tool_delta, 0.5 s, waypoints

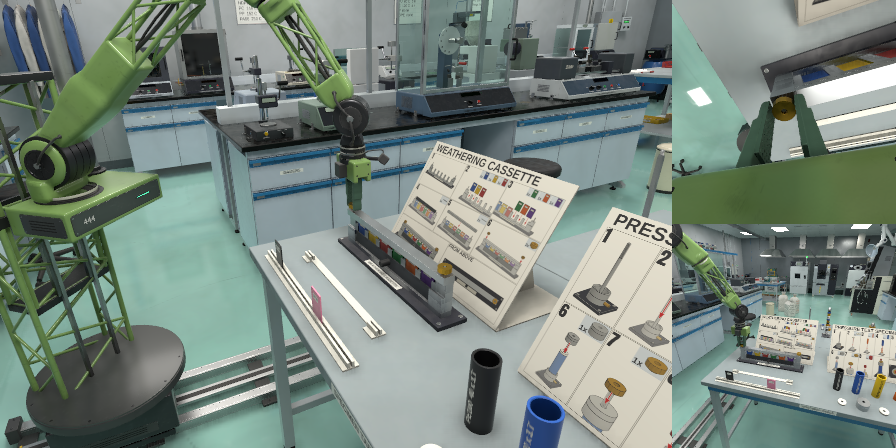R 32 414 1052, 0 100 0, 38 0 -92, 27. Base. Camera 519, -2 40 92, 100 4 0

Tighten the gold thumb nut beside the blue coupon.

R500501500500500530473 B500500500
